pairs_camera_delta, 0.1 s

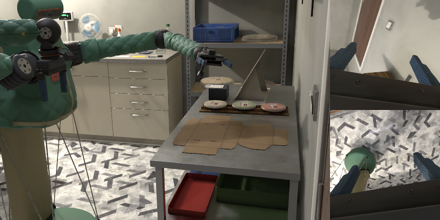R -378 -57 1358, 3 96 29, -30 29 -91, 110. L 225 -198 1711, 22 33 -92, 97 5 25, 110. Base. Camera 666, -4 -96 -29

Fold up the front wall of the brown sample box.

R: position x=+0 y=+0 z=+0 rotation rx=-0.1 ry=+0.0 rz=+0.0 | L: position x=+72 y=+22 z=+40 rotation rx=-3.3 ry=-21.0 rz=+10.9 | base forward=+0 left=+0 turn_left=+0.0
